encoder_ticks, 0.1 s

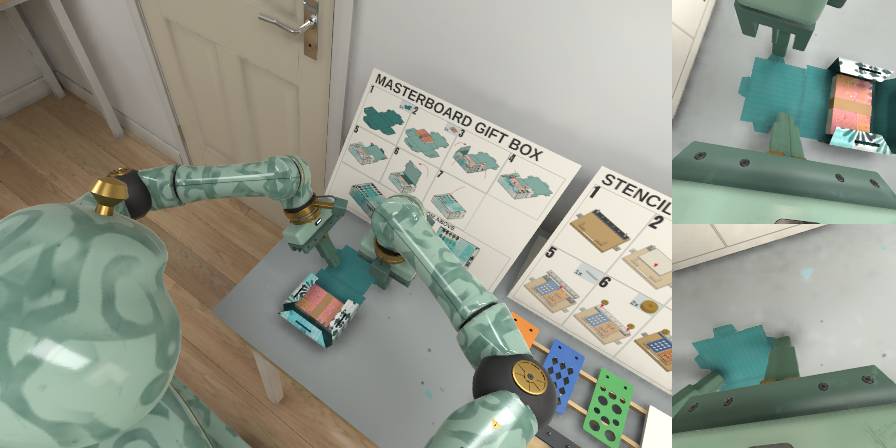R joints 98 18 -92 81 117 -105 98, 565 -75 13, 0 -4 -100, -2 -100 4, 0. L joints 73 30 -63 94 108 -86 -11, 540 35 16, 0 -57 -82, -100 0 0, 0. Torso joints 207. Base. Camera 176 -185 748, 49 30 -82, 59 -81 6
3162,2252,998,2974,3375,849,3166,0,2874,2386,1331,3119,3279,1073,1919,0,207,0,0,2048

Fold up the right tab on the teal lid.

3164,2252,1001,2974,3375,851,3165,0,2869,2381,1327,3112,3272,1074,1916,0,207,0,0,2048
